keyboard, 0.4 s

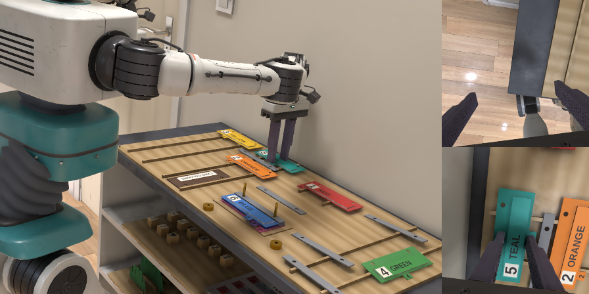R 220 568 1477, 0 100 0, -81 0 -59, 36. L -233 446 1586, 0 100 0, 79 0 -61, 128. Base. Camera 1399, 4 35 94, 99 -11 0

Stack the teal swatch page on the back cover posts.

R> x14
